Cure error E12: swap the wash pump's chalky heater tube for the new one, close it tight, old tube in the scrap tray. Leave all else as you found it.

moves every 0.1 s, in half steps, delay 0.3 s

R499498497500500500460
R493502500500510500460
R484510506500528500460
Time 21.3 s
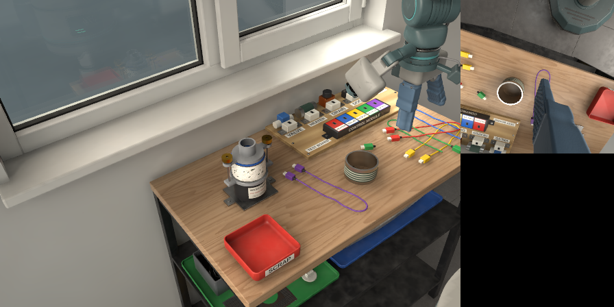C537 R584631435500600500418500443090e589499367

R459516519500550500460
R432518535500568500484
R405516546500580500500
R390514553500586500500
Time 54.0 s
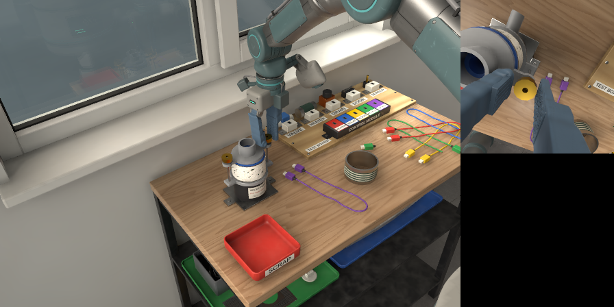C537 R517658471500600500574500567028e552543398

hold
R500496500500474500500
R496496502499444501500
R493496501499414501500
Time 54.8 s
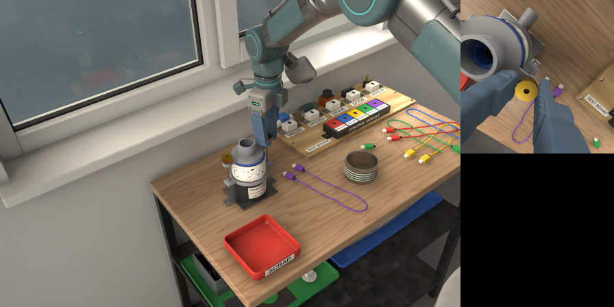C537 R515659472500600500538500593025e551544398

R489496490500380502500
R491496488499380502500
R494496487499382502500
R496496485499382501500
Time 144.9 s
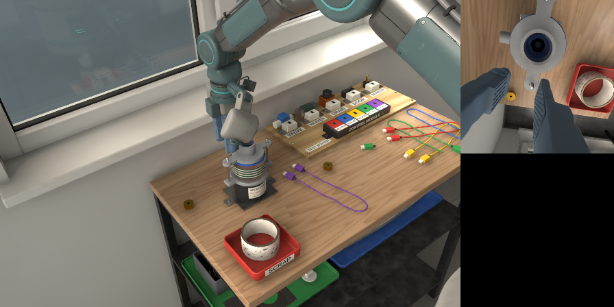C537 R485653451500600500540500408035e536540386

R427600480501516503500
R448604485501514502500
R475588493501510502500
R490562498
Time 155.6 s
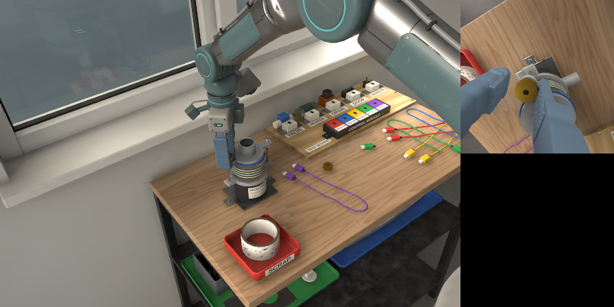C537 R489659456500600500519499598035e537544390

R502496498500496500500
R498496500500474500500
R494496503500448500500
R490498501500416500500
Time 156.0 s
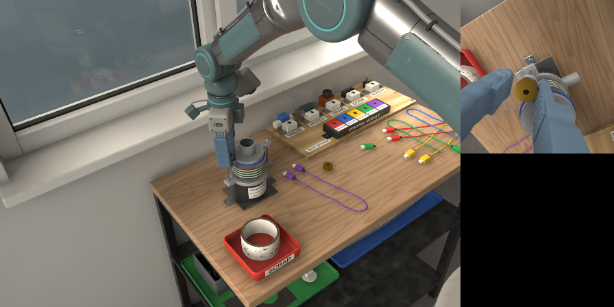C537 R489659456500600500518500598031e537544390

R488498496500394502500
R489498492500382502500
R489498489499380502500
R492498487500380500500
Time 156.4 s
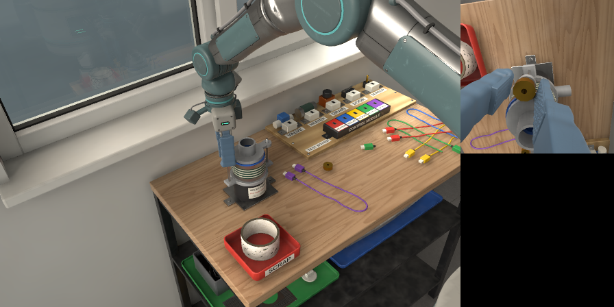C537 R487659456500600500465500594031e536545390

R493498484500382500500
R496496483501382502500
R500496483499380503500
R506496483500380500500
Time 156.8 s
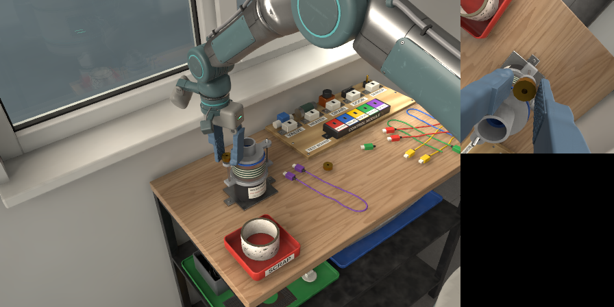C537 R485659454500600500406500535031e535545389

R507496484500382500500
R510498486500382500500
R513498489499382502500
R516498490499380502500
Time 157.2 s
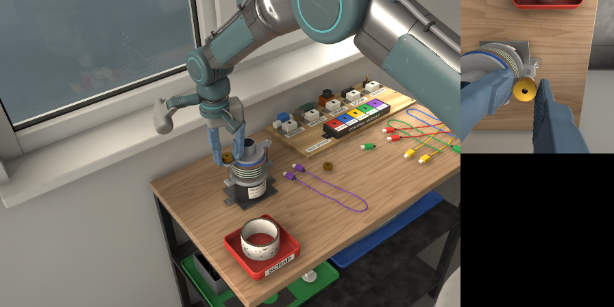C537 R485659451500600501412501453031e535542387

R517496492500380500500
R516496497500380500500
R516498500500382498500
R516498502500382498500
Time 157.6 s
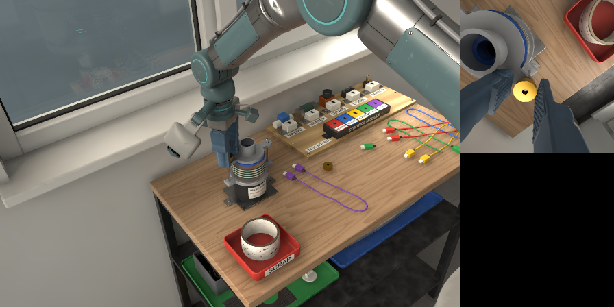C537 R488659449499600501477500403031e536540386

R515498505500380500500
R512496507500380500500
R512496511500384500500
R508498509500402500500
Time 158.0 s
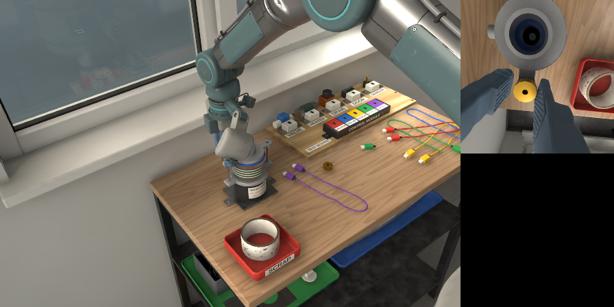C537 R491659450500600500558500418031e538539387

R507498508500426500500
R501498504500460500500
R498496501500486500469
hold
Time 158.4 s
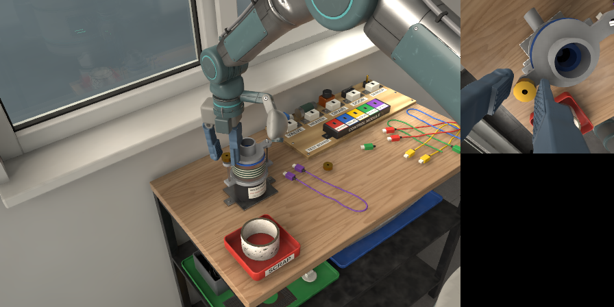C537 R492659452500600500597500475031e539540388

R500498498502500500500
hold
hold
hold
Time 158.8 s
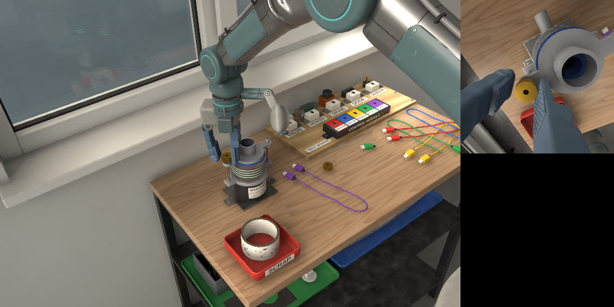C537 R492659452500600500598500482026e538540388

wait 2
R501498496500526500500
R500498492500556500500
R498498490500586500500
R496498489500606500500
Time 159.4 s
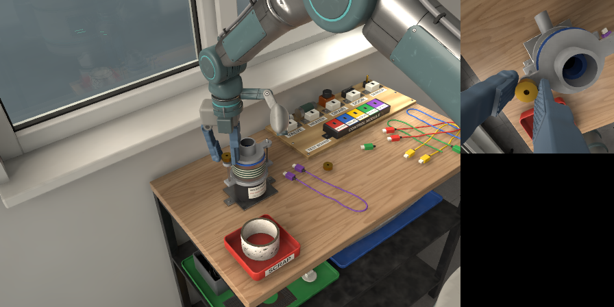C537 R492659452500600500598500480025e538540388

R491498489501616502500
R489498491501618501500
R487498494499620502500
R488498497499620502500
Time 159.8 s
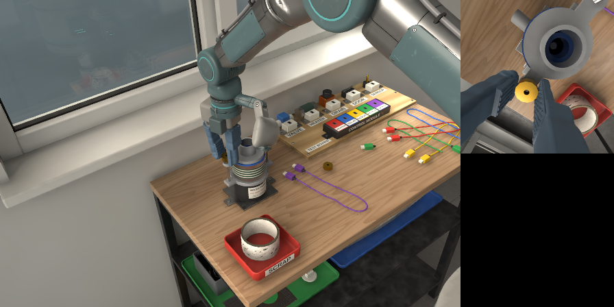C537 R491659450501600500566500425025e537539387

R488498500502618502500
R488498502502618502500
R489498507500620500500
R491498509500620500500
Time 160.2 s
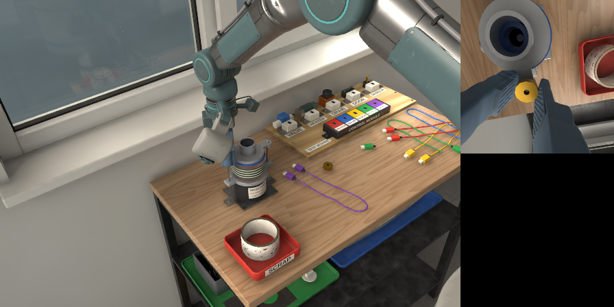C537 R488659449501600500488500401025e536541387

R493498511503618500500
R495498512503618500500
R498498512503618499500
R501498513502620499500
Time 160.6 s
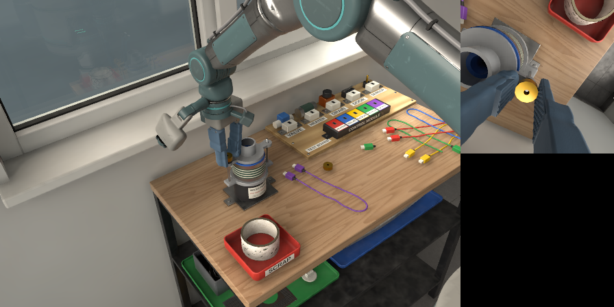C537 R486659451500600499417500444025e535543388

R505498512502620498500
R508498513502618498500
R511498511501618497500
R513498509501618497500
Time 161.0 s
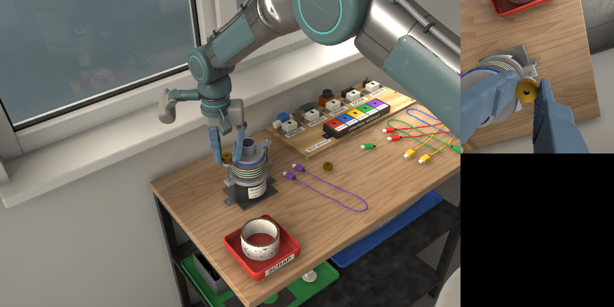C537 R485659453499600500403500525025e536544389

R514498506500620497500
R515498503499616497500
R513498501499598497500
R510498500498574498510
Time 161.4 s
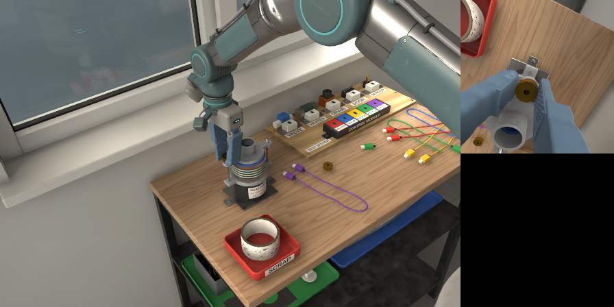C537 R487659455499600500454499589025e537545389

R508498498500542498505
hold
hold
R502496498498494500500
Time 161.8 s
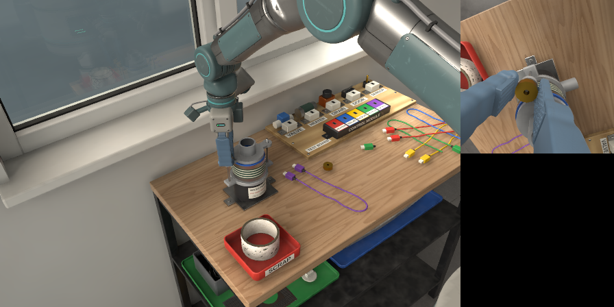C537 R489659456500600500516500599025e537544390

R498496500500474500500
R494496503500446500500
R490496499500416500500
R488498496500394502500
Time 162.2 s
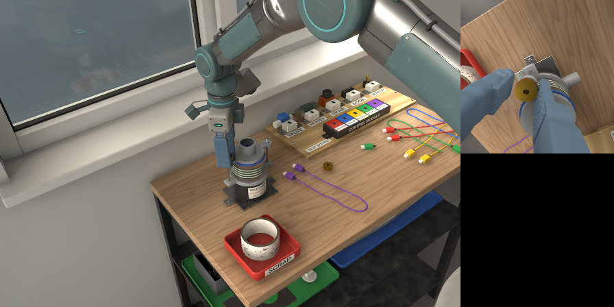C537 R489659456500600500516500599030e537544390

R489498492502382502500
R489498489501380503500
R491496487500380500500
R493498484500382500500
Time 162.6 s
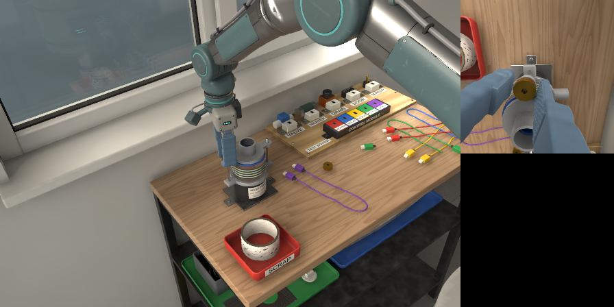C537 R487659456500600500455500589030e536545389

R496498483500382500500
R502496482500380500500
R506496483500380500500
R507496484498382500500
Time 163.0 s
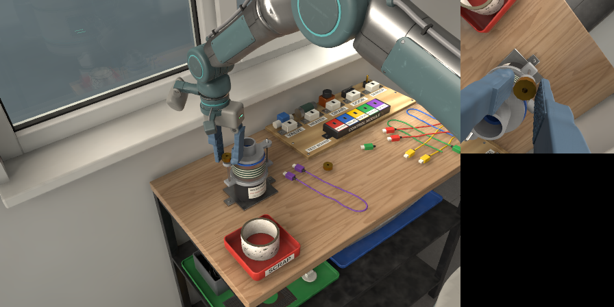C537 R485659453500600501403500525030e535544388

R510498486498382499500
R511498488499380502500
R515498489499380502500
R517496492498382501500
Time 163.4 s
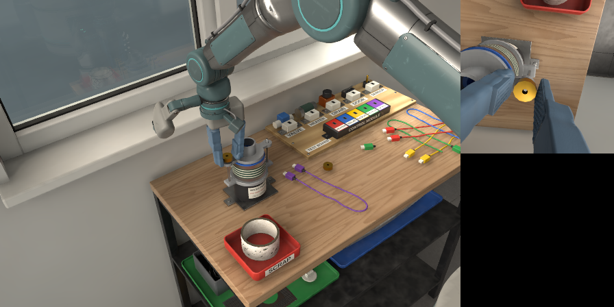C537 R485659450500600500417501444030e535542387

R518496496496382500500
R516496500496380499500
R516498503496380500500
R515498505498380500500
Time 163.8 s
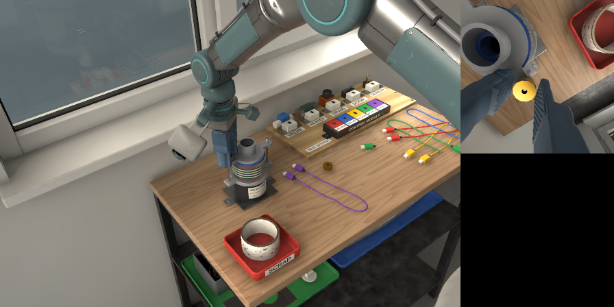C537 R488659449500600500487500401030e537540387

R514498508500382500500
R510496510500384500500
R508496509500402500500
R505496508502426499500
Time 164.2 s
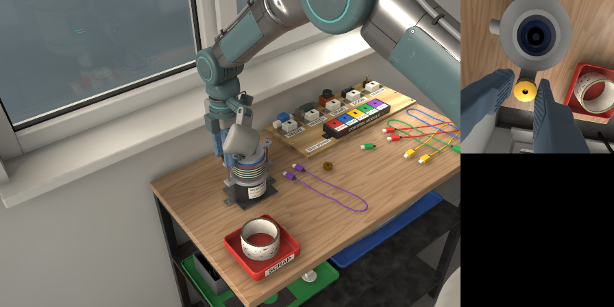C537 R491659450501600498566498425030e538540388

R502498504502458499500
R498498501500484500470
hold
hold
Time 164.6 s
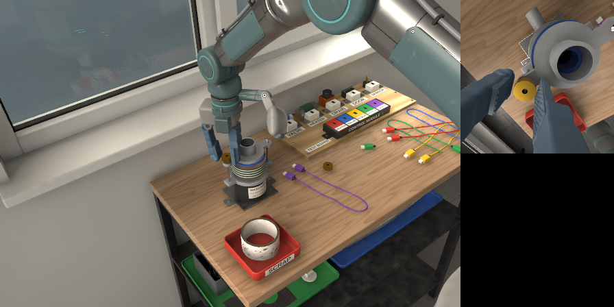C537 R492659452503600500598497479030e538541388

hold
hold
hold
hold
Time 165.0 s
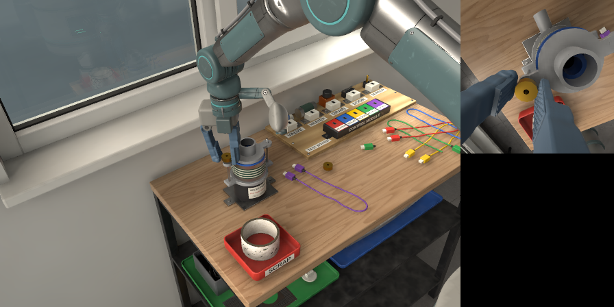C537 R492659452503600499598497482025e538541388

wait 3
R504496499
hold
hold
R503494495502526500500
R501494494502556500500
R499494490500588500500
R495494489500608500500
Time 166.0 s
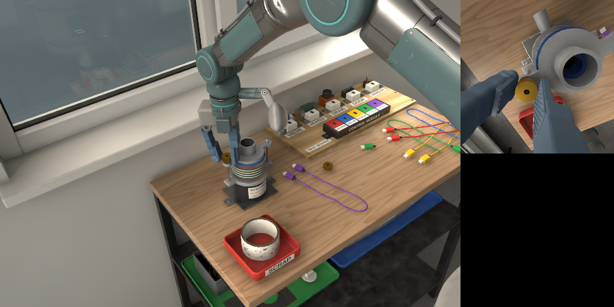C537 R492659452503600499597497476025e537541388

R494494490500618500500
R492494491500620500500
R490494493499618502500
R490494498499620502500
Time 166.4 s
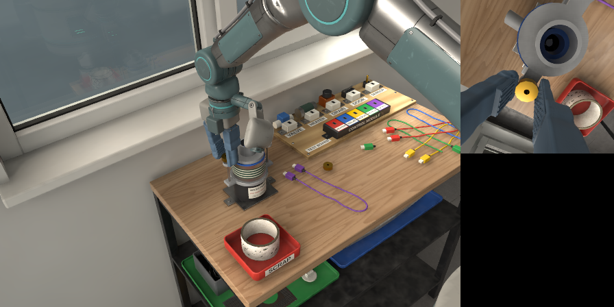C537 R490659450502600498558497419025e537541388

R490494500500620502500
R490494502500620500500
R491494506500620500500
R493494508501620502500
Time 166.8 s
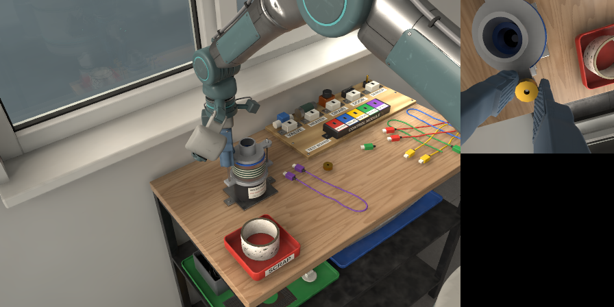C537 R488659449500600497478497403025e537541388

R495494509503618500500
R498494512503618500500
R500494513502620501500
R503494513502620501500
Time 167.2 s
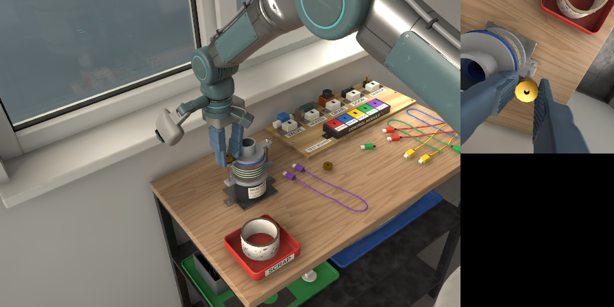C537 R486659451498600498412497452025e536542388

R505494512502620498500
R508494513502620498500
R511494511502620499500
R513494508500618500500
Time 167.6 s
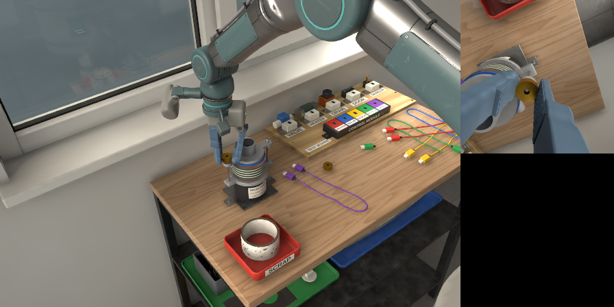C537 R485659454497600501406497535025e536543388

R516494507501618499500
R517494503501616498500
R515494501501598498500
R512494500500574498510
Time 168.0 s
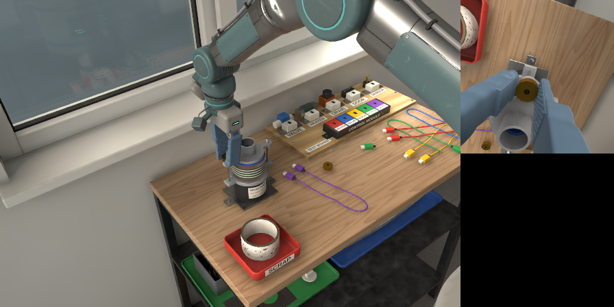C537 R487659455498600503464497593025e537543389

R508494500500542498506
hold
hold
hold
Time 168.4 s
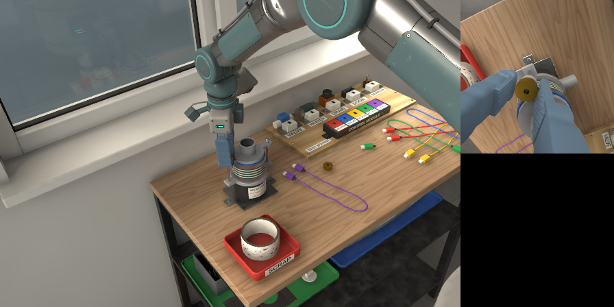C537 R489658456500600503518497598035e537542389

R502498498
R502498498500496500500
R498498500500474502500
R494498501500446502500
